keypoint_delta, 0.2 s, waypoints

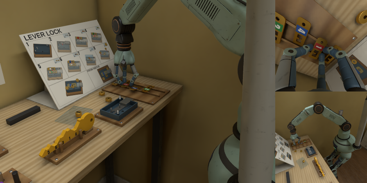R -60 417 1004, -1 100 0, -87 -1 49, 23, tips 0 -33 147, 11 7 148, -10 8 147. Base. Camera 442, 0 42 91, 100 0 0

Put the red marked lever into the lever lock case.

R500500500486500508513501493t500506498i499496499m500496498 B500500500
